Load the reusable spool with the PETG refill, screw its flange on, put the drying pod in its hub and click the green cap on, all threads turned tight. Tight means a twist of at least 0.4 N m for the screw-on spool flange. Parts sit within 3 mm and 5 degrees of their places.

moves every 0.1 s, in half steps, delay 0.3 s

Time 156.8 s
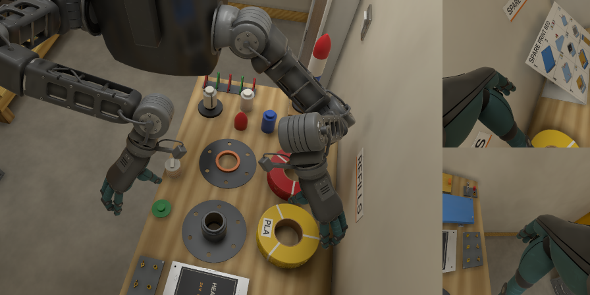C557 R451683338504600500423503436096t515488623i521606624m504606625r487607622e385612380 L548678321499600499445501584096t515512623i521394624m504394625r487393622e577688399

hold
R500496500 L500496500
R500486500e500486500 L500486500e500486500
R500472500e500472500 L500472500e500472502
R500458500e500458500 L500458500e500458500
R500450500e500454500 L500450500e500454496
R500446500e498452502 L500446500e500450494
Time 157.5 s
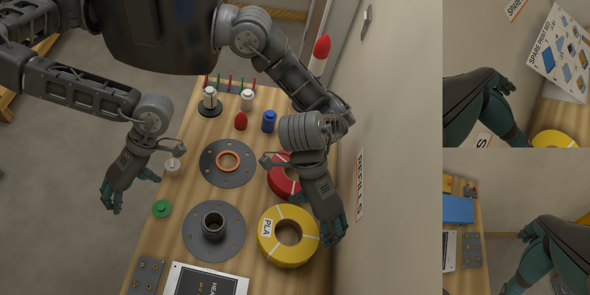C557 R451679338504600500423503436096t515488623i521606624m504606625r487607622e385609380 L548674321499600499445501584096t515512623i521394624m504394625r487393622e577685399

R500448500e500454502 L500448498e500452496
R500454500e500454500 L500454500e500454498
R500456500e500456500 L500458500e500456500
R500458500e500458500 L500458500e500458502
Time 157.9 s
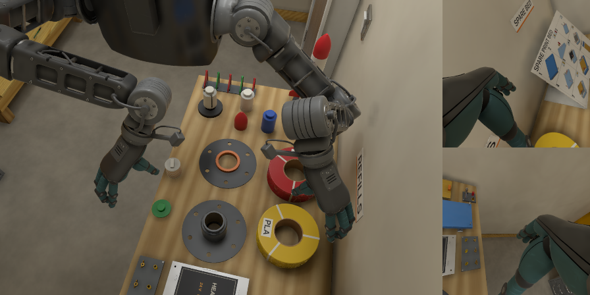C557 R451668338504600500423503436096t515488623i521606624m504606625r487607622e385599381 L548663321499600498445501584096t515512623i521394624m504394625r487393622e577675398

R500458500e500458500 L500458500e500458502
R500458500e500456500 L500456500e500456500
R500460500e500456500 L500458500e500458502
R500458500e500456500 L500458500e500456502
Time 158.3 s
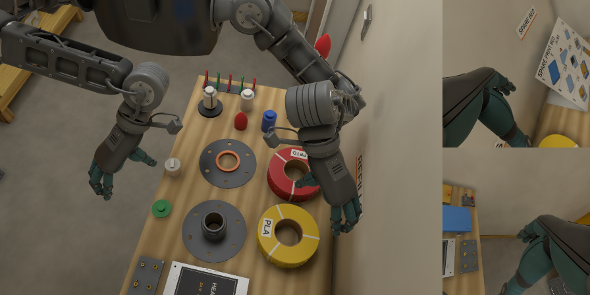C557 R451660338504600500423503436096t515488623i521606624m504606625r487607622e385590381 L548655321499600499445501584096t515512623i521394624m504394625r487393622e577666398

R500456500e500456500 L500456500e500456500
R500458500e500458500 L500458500e500458502
R500468500e502462498 L500468500e500462508
R500484500e502476498 L500484500e500478508
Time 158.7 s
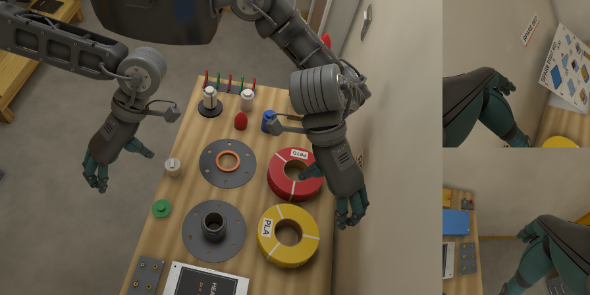C557 R451650338504600500423503436096t515488623i521606624m504606625r487607622e385581381 L548645321499600499445501584096t515512623i521394624m504394625r487393622e577657398

hold
hold
hold
L500498500
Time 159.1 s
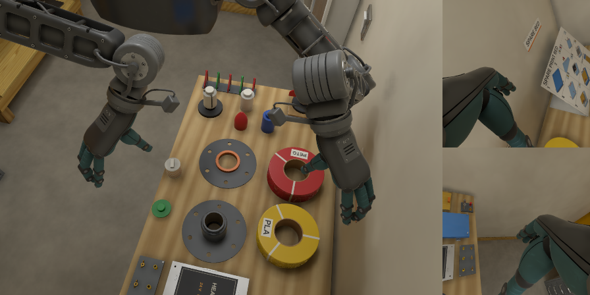C557 R451648338504600500423503436096t515488623i521606624m504606625r487607622e385576380 L548642321499600499445501584096t515512623i521394624m504394625r487393622e577652399

hold
R502502500502500498500 L496504496498500502500
R506506502504500496500 L492512490496498506500e502500506
R514514505506502490500 L483526481495496512500e507498512
R522522507509502484500 L477540471491494518500e513494517
R528530509513504477500 L466556464489492525500e501512520
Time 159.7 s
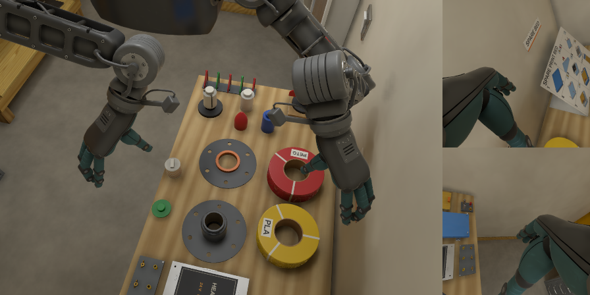C557 R452648338505600501423504436096t515488623i521606624m504606625r487607622e385576380 L548643320498600498445501584096t515512623i521394624m504394625r487393622e577652399

R533536510517504475500 L460568460487488529500e479536519
R535538512519504473500 L452576460485486531500
R537538512519504471500 L452582464485484531500
R537536510519504469500 L453586472487482531500
